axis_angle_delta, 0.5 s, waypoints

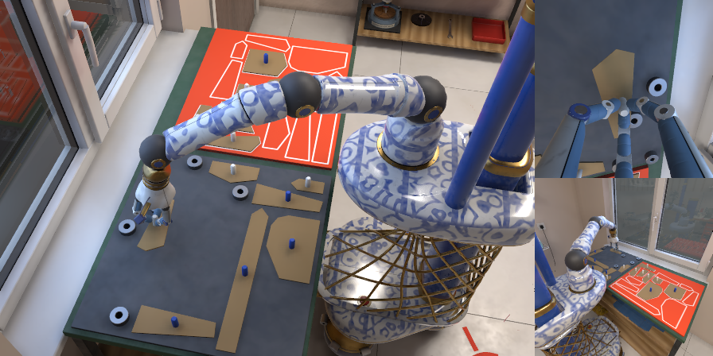R 657 301 90, 17 4 -99, 82 -57 12, 10, tips 0 -14 146, 11 6 146, -10 6 146. Base. Camera 229 1014 1233, 12 -61 -78, -98 -20 0

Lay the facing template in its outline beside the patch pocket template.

position: -3.0 -14.3 0.4; rotation: 0.00 0.03 1.00 20.5; gripper: 0.0; thumb: 0.0 1.5 -0.7; index: -1.9 -1.1 -1.2; middle: 1.8 -1.1 -1.1
base: 0.0 0.0 0.0
